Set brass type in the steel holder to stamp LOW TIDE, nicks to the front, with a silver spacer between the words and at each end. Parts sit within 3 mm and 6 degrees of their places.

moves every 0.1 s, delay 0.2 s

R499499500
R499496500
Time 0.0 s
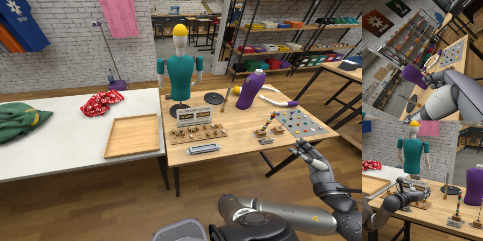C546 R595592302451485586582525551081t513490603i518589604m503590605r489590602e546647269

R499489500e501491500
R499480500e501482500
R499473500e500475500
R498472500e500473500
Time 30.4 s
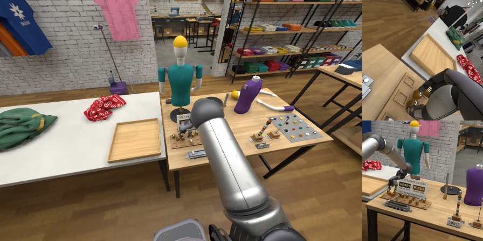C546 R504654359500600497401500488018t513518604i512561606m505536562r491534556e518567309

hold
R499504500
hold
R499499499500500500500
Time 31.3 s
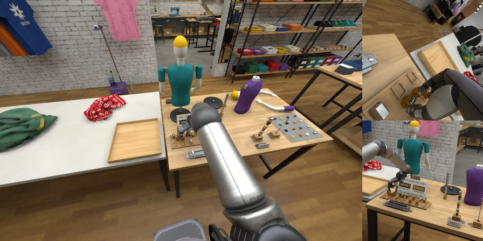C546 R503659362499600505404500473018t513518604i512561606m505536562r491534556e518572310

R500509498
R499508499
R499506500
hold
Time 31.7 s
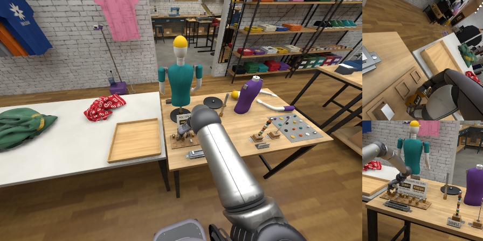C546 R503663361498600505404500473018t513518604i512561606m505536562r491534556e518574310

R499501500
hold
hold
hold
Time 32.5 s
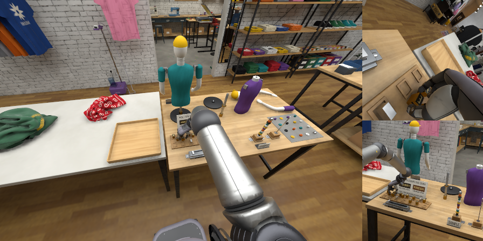C546 R503664361499600505404500473013t513521604i513556606m505536562r491534556e519575310

Rt500504500i501493500
hold
Rt500504499i500494498
Rt501510497i502488496m500500498r500500498
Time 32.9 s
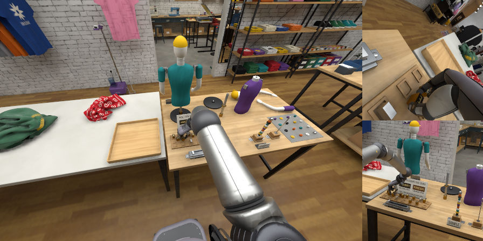C546 R503664361499600505404500473009t513523605i513552606m505536562r491534556e519575310

Rt502516495i503483493m500500497
Rt502518494r500500497
R499497499t502518494i503482493m500500497
R499486499i502483493m500500497r500500498
R500475498500502500500r500500498
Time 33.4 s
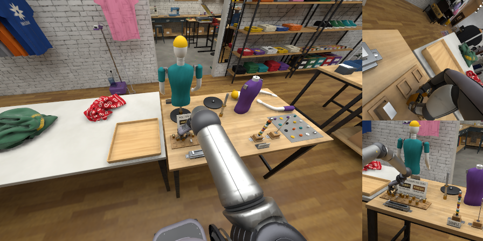C546 R503664361499600505404500473007t513524604i514551606m505536560r491534553e519575310

R504468492500514500500t502517495m500500497r500500498
R509469484500528500500e497447486
R513476478500539500500m500500497r500500498
R515485475500544500500
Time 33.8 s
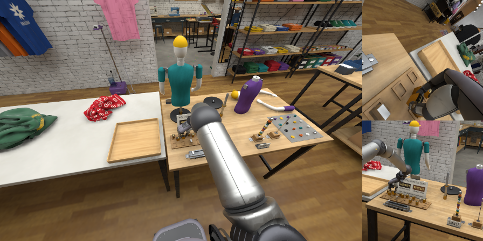C546 R504657360499600505402500481007t513524604i513550605m505537556r491534551e517564308

R516492474500546500500
R517496474500547500500m500501498r500501498
R517498474499547500500
R517500473499547499500
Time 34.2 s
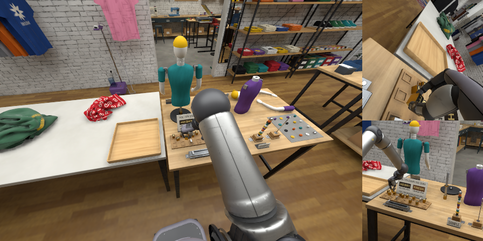C546 R509652353501600506405499532008t513523604i513550605m505537554r491534549e518549302

R516501473499547499500
R516503474500547499500r500501499
R515505477500544500500e479495487
R514508480500539500500e486499492
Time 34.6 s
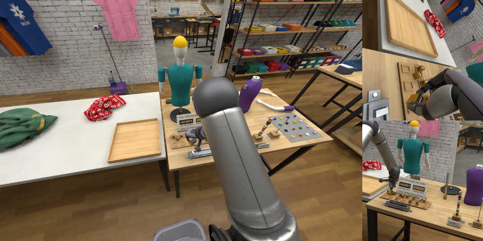C546 R514652344504600503436500577008t513523604i513550605m505538553r491535548e513542296

R512512484500531500500e494503499
R508515489500522499500e495508503
R504511493
hold
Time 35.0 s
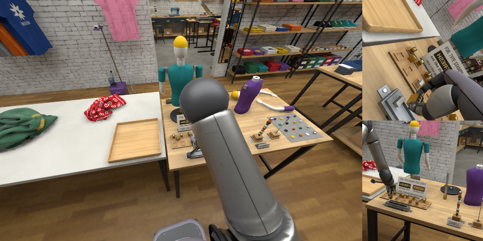C546 R519655338505600501474500597008t513523604i513550605m505538553r491536547e510543294

R500501499500502500500
hold
hold
hold
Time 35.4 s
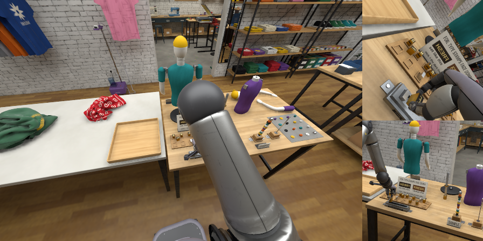C546 R520658337506600501481501598008t513523604i513550605m505538553r491536547e509544295

R499500500
R499502501501500500500
R499504501
R498505501
R498506500
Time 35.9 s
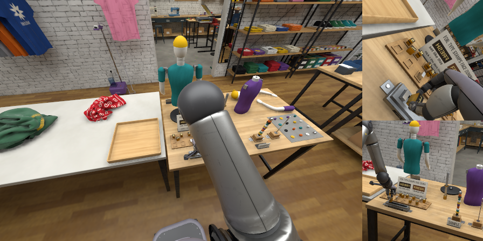C546 R520658337505600501482500598008t513523604i513550605m505538553r491536547e509545295

R498506499
R498506499e504504505
R498505499e507503506
R498505499e507503505
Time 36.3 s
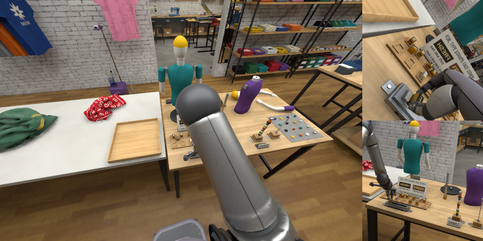C546 R519661337505600501482500598008t513523604i513550605m505538553r491536547e509547297

R497504499
R497503499
hold
hold
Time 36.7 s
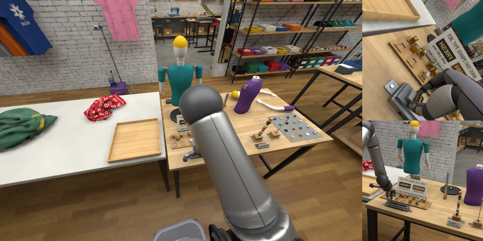C546 R519662337505600501482500598008t513523604i513550605m505538553r491536547e510548298

R499500499
hold
hold
Rt501511497i502490497
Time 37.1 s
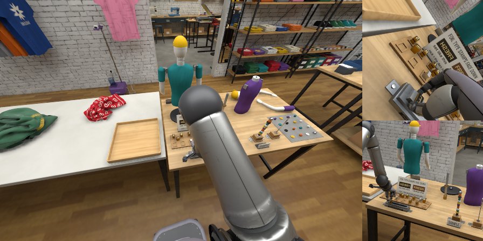C546 R518663337505600501482500598008t513523604i513550605m505538553r491536547e510548298

Rt500502500i500498500
Rt500499500i500501500
Rt500497500i499502500
Rt501496500i500503500
Rt501494500i500508500m500500501r500499501
Rt500496500i500508499m500500502r500499504
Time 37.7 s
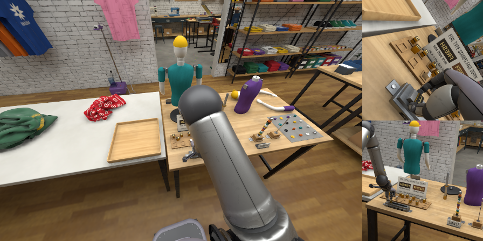C546 R518663337505600501482500598012t513521605i513553606m505538553r491536547e510548298

Rt500499500i500506499m500499506r500498505
Rt499501500i500502500m500500505r500498505
Rm500500505r500500505
R500495500m500500505r500500504
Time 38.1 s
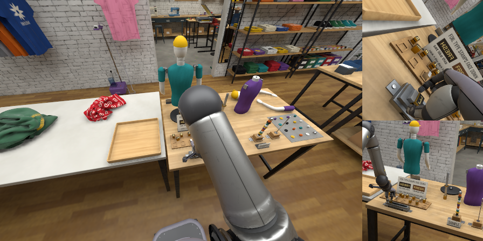C546 R518663337505600501482500598019t513517605i513560605m505537556r491534551e510548298

R500483500m500499503
R500474506499501503500m500500503
R502471519498502510500m500500501
R504477534497503517500
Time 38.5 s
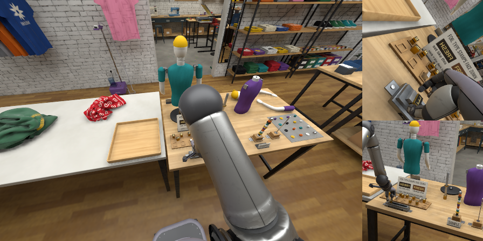C546 R519660337505600501482500598018t513518605i513561606m505536561r491534555e511544296

R507486545496503522500
R508494549496503524500
R508499550497503525500
R507502548498503524500
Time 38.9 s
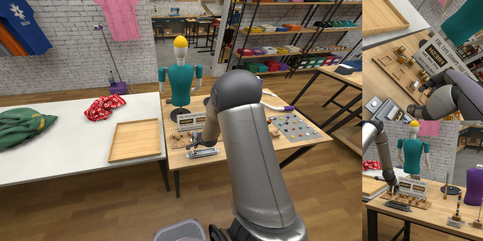C546 R519653349486599497485501599018t513518605i513561606m505537562r491534555e539542301

R507506545498503522500
R508510538498503518500
R509515527499503512500
R507516515500503507500
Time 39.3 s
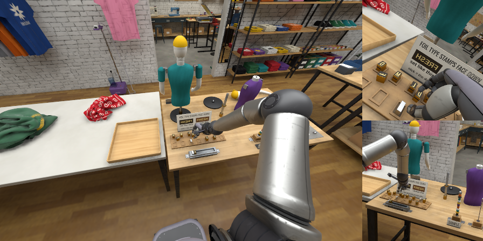C546 R519654365459591494487501599018t513518605i513561606m505537562r491534555e570563302

R503512506
hold
hold
hold
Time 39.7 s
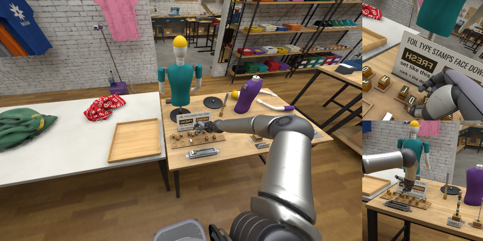C546 R522659370452587495490500600018t513518605i513561606m505537562r491534555e576574300

R497505499500499500500
R495511499500498500500
R494514499
R495513498
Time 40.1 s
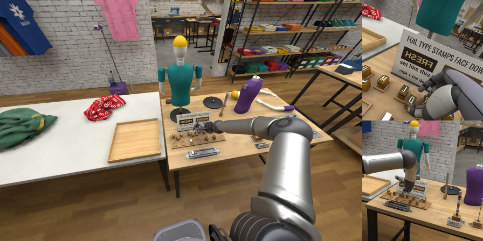C546 R521660371452587495490500599018t513518605i513561606m505537562r491534555e576576301

R496507498501499500500
hold
R498500499
R499499499500500500500
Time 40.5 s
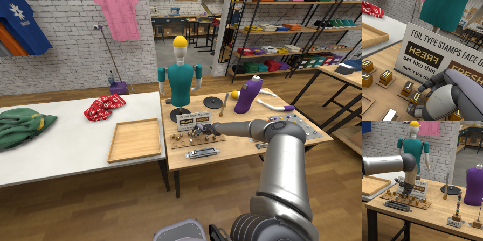C546 R520664370452587494488500599018t513518605i513561606m505537562r491534555e575579301

hold
hold
Rt500505500i500493500
hold
Rt500505500i500493500
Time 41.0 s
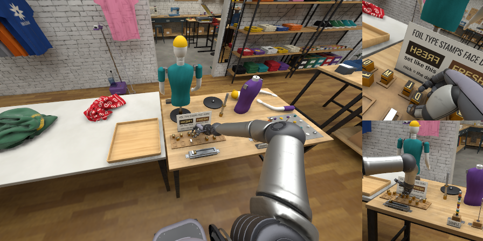C546 R520664370452587494488500599017t513519605i513560606m505537562r491534555e575579301

Rt500505500i500493500
Rt500504500i501493500
Rt500503499i501495498
Rt501509497i502490496m500500498r500500499
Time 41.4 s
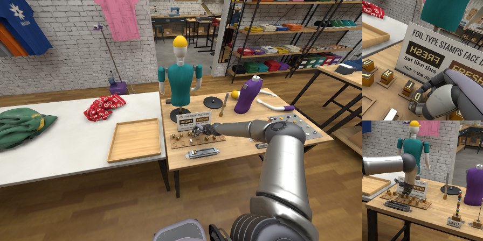C546 R520664370452587494488500599009t513523605i513553607m505537562r491534555e575579301

Rt502516494i503484493m500500497r500500497
R499494500t502518494i503483494
R500485500m500500497
R500474494m500500497r500500498
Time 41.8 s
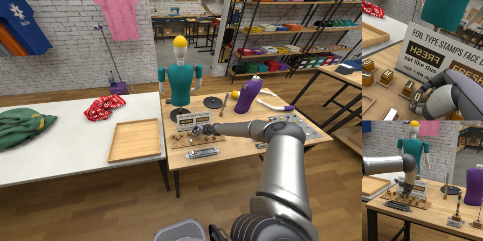C546 R520663370452587494488500599007t513524604i515551606m505537559r491534553e575579301

R502467484500499500500i501483493r500500498
R504468469500498500500m500500497r500500498
R507477455
R508488446500497500500m500500498r500501498
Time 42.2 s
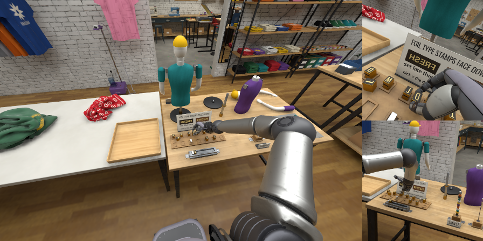C546 R521655366452587494487500599007t512524604i513551606m506537557r491534551e577569299

R509496443t503517495m500500498
R508502446499497500500e508479484
R507507452499497500500m500501498r500501498
R504512464
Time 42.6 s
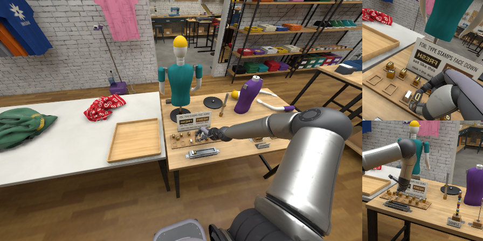C546 R524652348452587493484499599007t513524604i513551605m506537554r491535549e580558292

R502515476
R501514487
hold
hold
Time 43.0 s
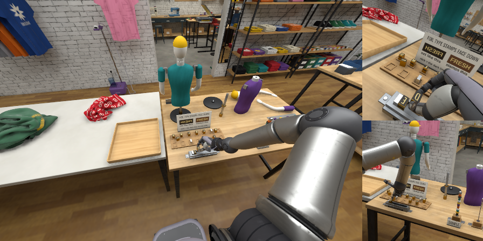C546 R525657339452587492482500598008t513524604i513551605m506538553r491535547e580557292

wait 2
R499500500
R498502501
R497504501
R497505500
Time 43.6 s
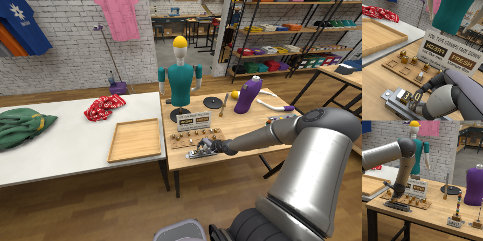C546 R525658338452587491482500598008t513524604i513551605m506538553r491535547e580558292

R497506499
R498506499
R498506499
R498505499
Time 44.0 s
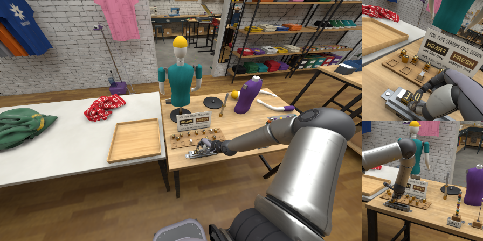C546 R524660338452587491482500598008t513524604i513551605m506538553r491535547e579560294

R498505499
R498504499
R498503499
hold
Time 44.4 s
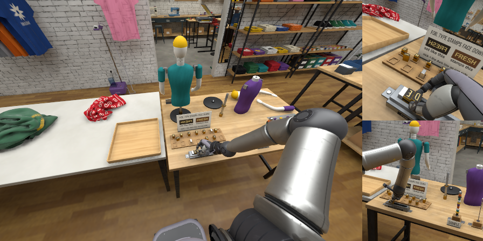C546 R524662338452587491482500598008t513524604i513551605m506538553r491535547e579561295

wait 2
Rt501509498i502492498
Rt501500500i500499500
Rt500498500i500501500
Rt500497500i499502500
Rt500497500i499504500
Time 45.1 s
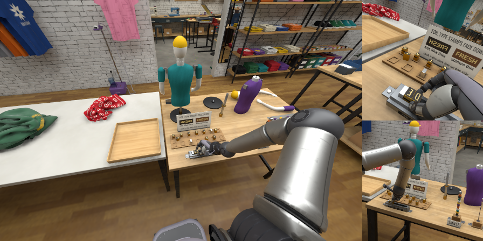C546 R524663338452587491482500598010t513522605i513552606m506538553r491535547e578561295

Rt500494500i499509500m500500502r500499502
Rt500497500i500510500m500500503r500499504
Ri500508499m500500504r500499505
Ri500502500m500500505r500499505
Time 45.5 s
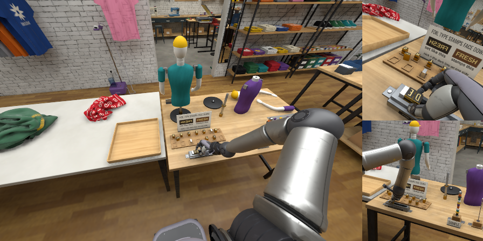C546 R524663338452587491482500598019t513518604i512561606m506538555r491534550e578562295

Rt500501500i500499500m500500505r500500504
R499493499m500500504r500500503
R500481499m500499504
R507473507500500501500
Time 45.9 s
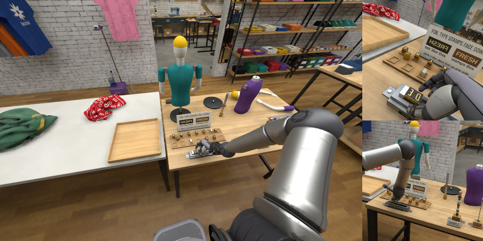C546 R524663338452587491482500598019t513518604i512561605m506538560r491534554e578561295

R521471519500499503500m500500501
R534479530499499504500
R544489536499500505500e555571451
R551497538499501505500e533561468
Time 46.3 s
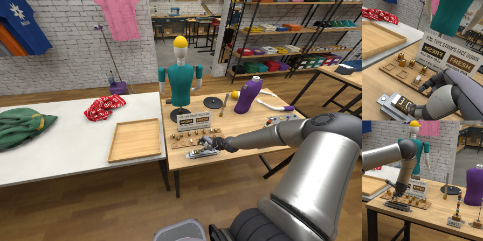C546 R529654343449586490481500598018t513518604i512561605m506537562r491534555e591565285

R554499540499501506500m500499501
R552500540499500507500
R547503539500500507500
R538508533500500506500
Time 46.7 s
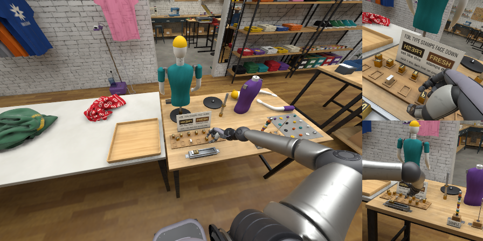C546 R549654358443582489482501598018t513518604i512561605m506536563r491534555e597581278

R524515522501500504500
R512517512
R504512505
hold
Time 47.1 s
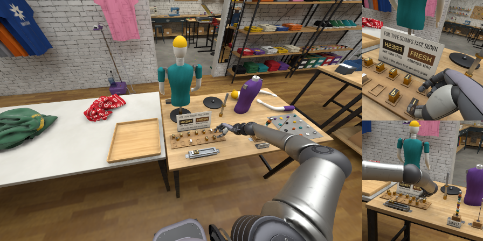C546 R557658365440579489482500598018t513518604i512561605m506536563r491534555e593585285

R500501500
hold
hold
R496505498
R493511498
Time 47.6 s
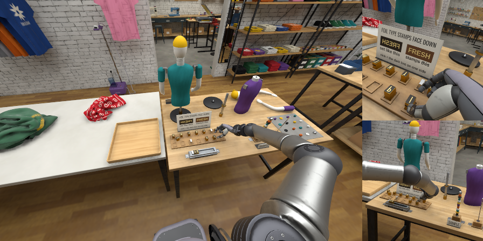C546 R557659366440579489482500598018t513518604i512561605m506536563r491534555e592586286

R492514498
R493513498
R495508498
R497503499
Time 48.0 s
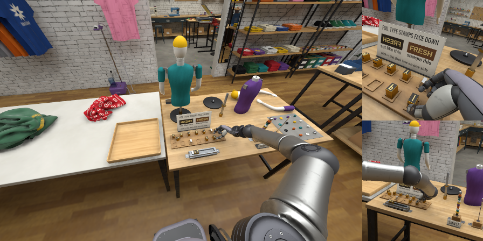C546 R555663366440579489482500598018t513518604i512561605m506536563r491534555e591588287

hold
hold
hold
Rt500505500i500494500
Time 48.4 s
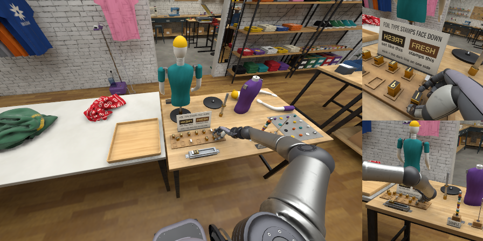C546 R554664365440579489482500598017t513518604i512561605m506536563r491534555e591588287

hold
Rt500505500i500494500
Rt500504500i501494500
Rt500504500i501494500
Rt500499500i500497500
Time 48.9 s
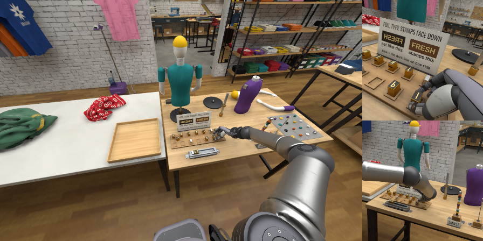C546 R554664365440579489482500598009t513523605i513555606m506536563r491534555e591588287

Rt500506498i500493497m500500499
Rt501513496i502487495m500500497r500500497
Rt502518494i503484494
Rm500500497
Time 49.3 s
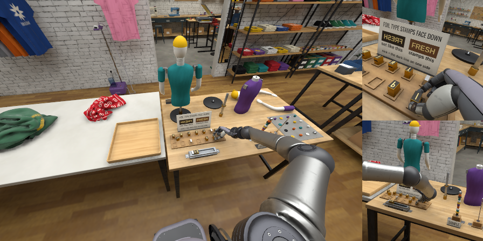C546 R554664365440579489482500598008t513524604i513552605m506536562r491534555e591588287

R499493499t502517494m500500497r500500498
R499483499i502484494r500500498
R495472494m500500497r500500498
R486465486
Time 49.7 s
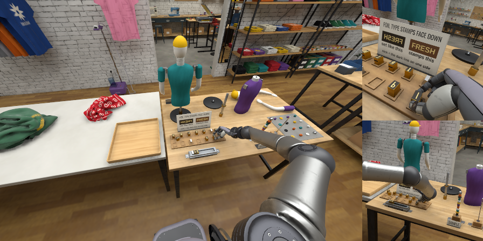C546 R554663365440579489482500598007t513525604i513552605m506536558r491534551e591587286

R475469474t502516495m500500497r500501498
R465479463
R459489457
R456495454m500501498r500501498
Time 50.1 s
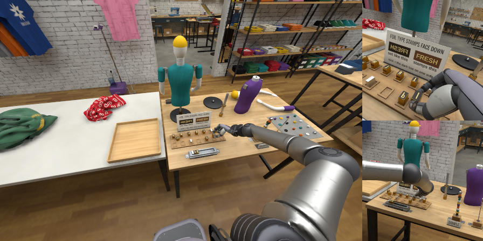C546 R548653358440579489482500598007t513525604i513552605m506536555r491535549e597582279

R457500457
R461505461e505504489
R470510470e501501498
R480514480
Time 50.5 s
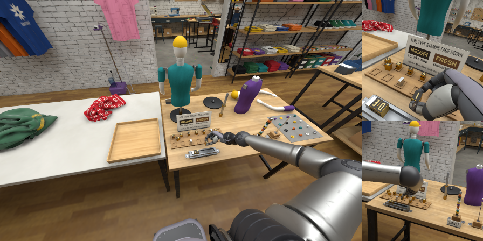C546 R534653344440579489482500598007t513525604i513552605m506537553r491536547e600583272

R489513488
R494509494
hold
hold
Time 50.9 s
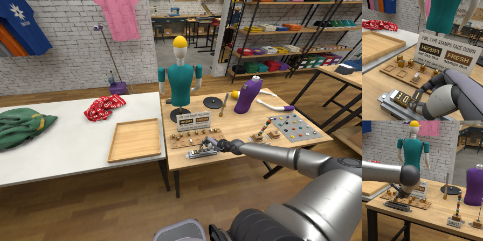C546 R529658339440579489482500598007t513525604i513552605m506537553r491536547e599582274

hold
hold
R499501499
R499503499500501500500
R498505499
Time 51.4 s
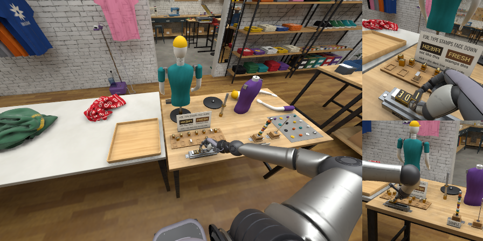C546 R529658339440579489482500598007t513525604i513552605m506537553r491536547e599582274

R498506499
R498506499
R498506499
R498505499
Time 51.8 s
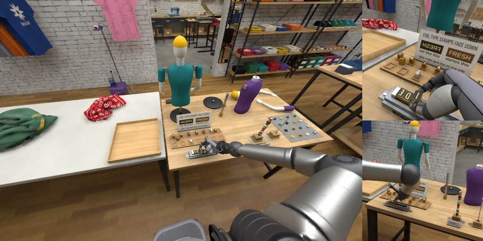C546 R529660339439579490483500599007t513525604i513552605m506537553r491536547e599582276

R497505499
R497505498
R497505499
hold
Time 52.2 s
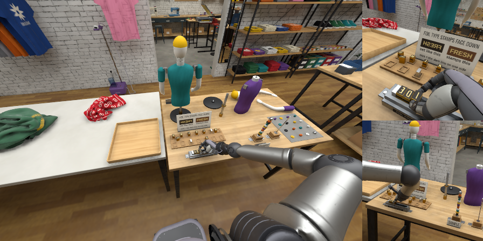C546 R528662339439579490483500599007t513525604i513552605m506537553r491536547e598583276

hold
hold
hold
Rt501512497i502488496
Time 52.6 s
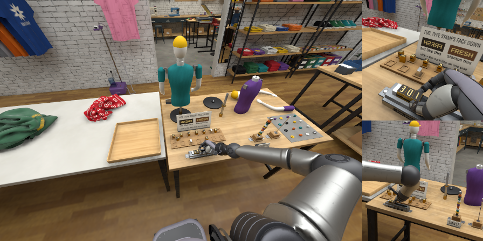C546 R528663339439579490483500599007t513525604i513552605m506537553r491536547e598584277

Rt500504499i500496499
Rt500499500i500501500
Rt500498500i500502500
Rt500497500i500503500
Rt500496500i500505500
Rt500495500i500508500m500499504r500499504
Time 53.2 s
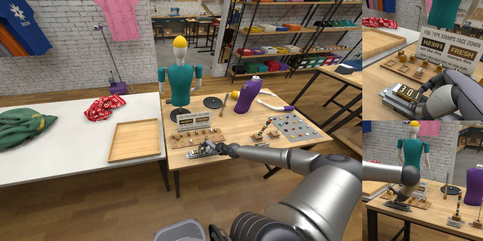C546 R528663339439579490483500599011t513522604i513554605m506537553r491536547e598584277

Rt500497500i500508500m500500505r500498505
Ri499508500r500498506
Ri500502500m499500505r500499504
R499497499i500499500m499500504r500500503
